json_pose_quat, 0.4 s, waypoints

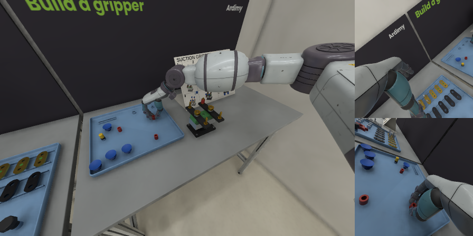R 739 -23 30, 2 4 -100, 40 92 4, 8, tips 21 43 153, 34 73 155, 9 71 154. L 506 547 357, 0 0 -100, -100 0 0, 119, tips 21 14 152, 30 -130 154, 6 -130 154. Base. Head -15 42. Camera 237 -22 445, 72 -19 -67, -26 -97 0
{"right": {"position": [0.739, -0.023, 0.030], "rotation": [0.006, 0.203, 0.979, 0.022], "gripper": 0.008, "thumb": [0.021, 0.043, 0.153], "index": [0.034, 0.073, 0.155], "middle": [0.009, 0.071, 0.154]}, "left": {"position": [0.506, 0.547, 0.357], "rotation": [0.001, -0.707, 0.707, -0.001], "gripper": 0.119, "thumb": [0.021, 0.014, 0.152], "index": [0.030, -0.130, 0.154], "middle": [0.006, -0.130, 0.154]}, "base": [0.000, 0.000, 0.000], "head": [-0.260, 0.728]}

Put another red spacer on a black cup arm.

{"right": {"position": [0.734, -0.031, 0.052], "gripper": 0.000, "thumb": [0.022, 0.053, 0.151], "index": [0.033, 0.067, 0.153], "middle": [0.009, 0.067, 0.152]}, "left": {"rotation": [0.000, -0.707, 0.707, 0.000]}, "head": [-0.258, 0.727]}
